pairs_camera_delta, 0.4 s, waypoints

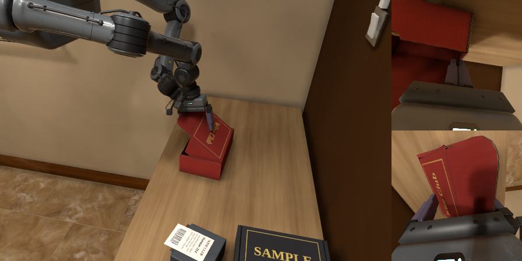R 9 -17 1162, 19 85 50, -93 0 36, 94. L 42 -47 1292, 74 65 15, 30 -52 80, 6. Base. Camera 797, 4 -82 -57

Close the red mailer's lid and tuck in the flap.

R: position x=+2 y=+1 z=+4 rotation rx=+0.0 ry=+0.2 rz=-0.2 | L: position x=+0 y=+1 z=-1 rotation rx=+0.0 ry=+0.0 rz=+0.1 grip=+15 | base forward=+0 left=+0 turn_left=+0.0
